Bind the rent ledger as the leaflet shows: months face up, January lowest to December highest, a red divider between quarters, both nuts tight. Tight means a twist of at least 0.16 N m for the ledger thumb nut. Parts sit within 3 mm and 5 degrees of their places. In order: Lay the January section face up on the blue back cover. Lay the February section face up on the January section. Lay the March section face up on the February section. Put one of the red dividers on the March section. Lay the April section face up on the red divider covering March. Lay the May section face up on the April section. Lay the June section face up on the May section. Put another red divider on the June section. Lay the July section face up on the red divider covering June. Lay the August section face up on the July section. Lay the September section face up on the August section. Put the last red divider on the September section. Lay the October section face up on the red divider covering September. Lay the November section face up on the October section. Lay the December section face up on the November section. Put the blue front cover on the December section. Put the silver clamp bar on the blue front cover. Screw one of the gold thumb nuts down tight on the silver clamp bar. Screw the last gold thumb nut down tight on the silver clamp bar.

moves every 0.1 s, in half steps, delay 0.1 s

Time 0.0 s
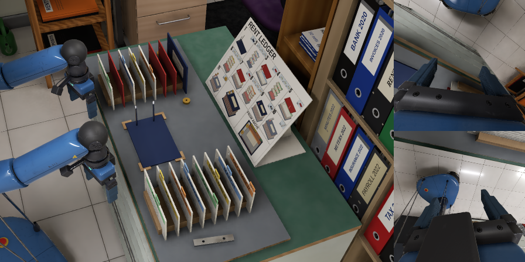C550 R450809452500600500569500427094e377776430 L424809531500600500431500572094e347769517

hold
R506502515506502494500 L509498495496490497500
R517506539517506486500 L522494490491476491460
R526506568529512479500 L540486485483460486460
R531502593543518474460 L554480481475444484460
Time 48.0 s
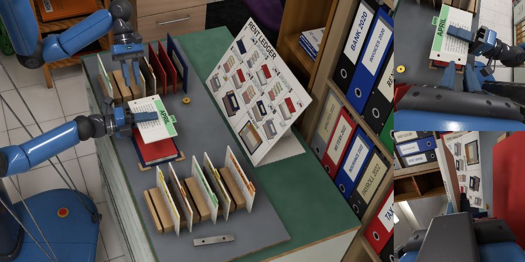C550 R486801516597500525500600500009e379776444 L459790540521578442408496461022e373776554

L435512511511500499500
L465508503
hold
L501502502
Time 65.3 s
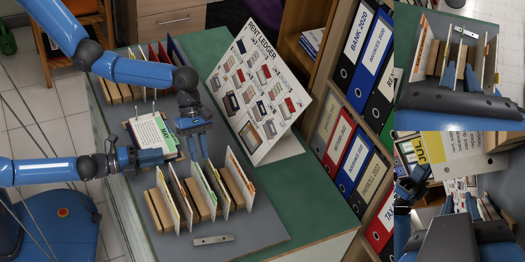C550 R492809485597495523505600502028e370775442 L519792469523580445408500462022e432755532

hold
hold
hold
L500520500
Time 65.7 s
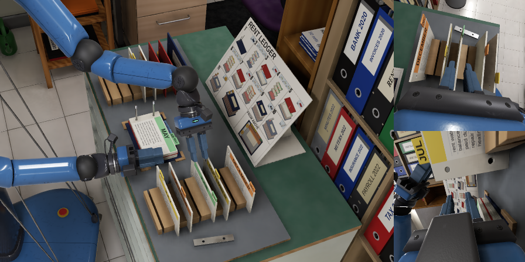C550 R492809485597495523505600502028e370775442 L519792469523580445408500461022e432755532

L500542500503500501500
L498562501
L498572501503500501500
L498568501503500501500
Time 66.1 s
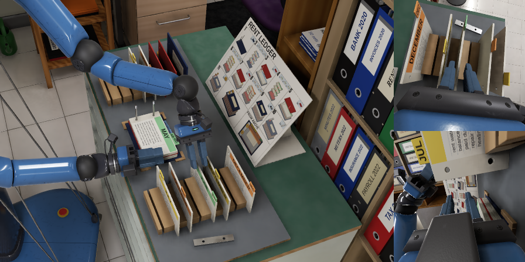C550 R492809485597495523505600502028e370775442 L519807469522581446408500462022e432755532

L500548500503500501500
L500524500
L500508500
hold
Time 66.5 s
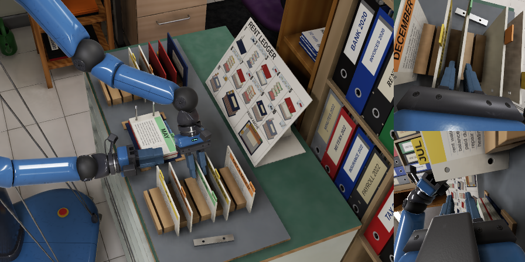C550 R492809485597495523505600502028e370775442 L519812469522582447408500462022e433754532

L499498503500500500478
hold
L500498500
hold
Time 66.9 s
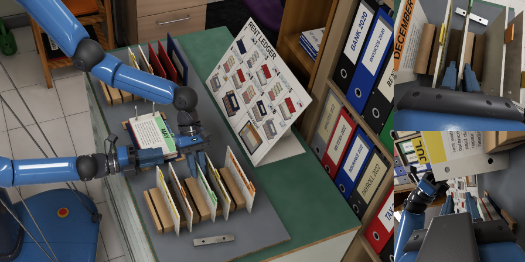C550 R492809485597495523505600502028e370775442 L519811470522582447408500462009e433754532

hold
hold
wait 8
L500496500
L500472500499500498500
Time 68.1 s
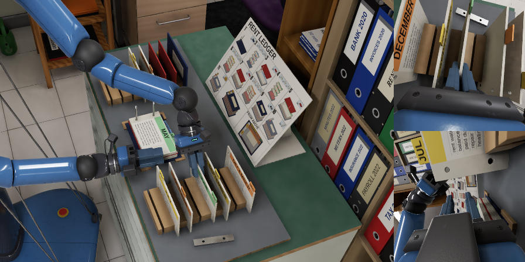C550 R492809485597495523505600502028e370775442 L519811470522582447408500461009e433754532

L499442498496500497500
L499416498495500498500
L499398498495500498500
L499388498492500498500
